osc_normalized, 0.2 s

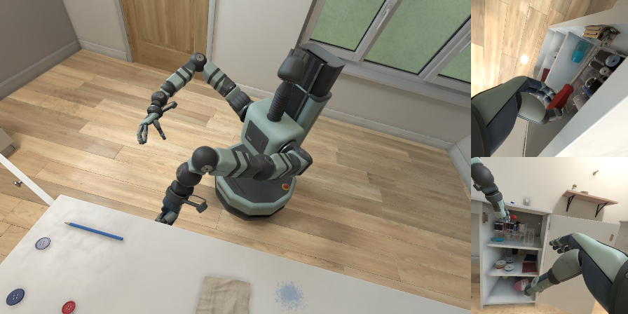R 549 -181 634, 11 79 -60, 88 20 43, 81, tips 13 -10 103, 18 89 104, 3 90 105, -11 90 102. L 701 212 693, 90 39 -22, 15 21 97, 17, tips 11 -24 104, 20 -53 105, 5 -53 105, -8 -32 49. Camera 716 444 1333, -46 -43 -78, -80 57 17

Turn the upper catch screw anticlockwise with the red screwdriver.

[0.000, 0.000, 0.000, 0.000, 0.000, 0.000, -1.00, 0.000, 0.000, 0.000, 0.000, 0.000, 0.000, 0.000, 0.000, 0.000, 0.000, 0.000, 0.000, -0.009, 0.009, 0.001, -0.005, -0.002, 0.000, 0.96, 0.000, 0.000, 0.000, 0.000, 0.000, 0.000, 0.000, 0.000, 0.000, 0.000, 0.000, 0.000]
